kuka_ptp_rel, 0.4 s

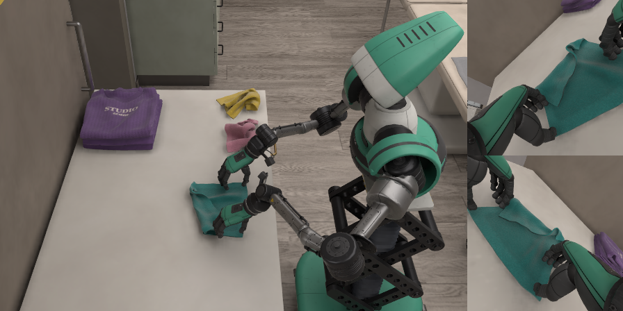R joints 26 24 -36 112 15 -76 28, 496 -70 825, 4 2 -100, 96 27 4, 47, tips 15 16 124, 21 78 126, 4 78 126, -13 78 122, -28 80 109. L joints 71 52 -87 114 31 -64 71, 506 136 827, 3 0 -100, -100 6 -3, 47, tips 15 -16 124, 21 -78 125, 4 -78 125, -12 -78 122, -27 -80 109. Torso joints 250. Base. Camera 498 1239 2139, 0 -74 -67, -100 -1 1

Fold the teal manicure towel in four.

R: PTP_REL {A1 -0.34, A2 0.00, A3 -0.16, A4 -0.39, A5 -0.29, A6 0.67, A7 0.04}
R: GRIP(47.5)
L: PTP_REL {A1 -0.44, A2 -0.21, A3 -0.12, A4 -0.46, A5 -0.52, A6 0.40, A7 0.15}
L: GRIP(47.4)
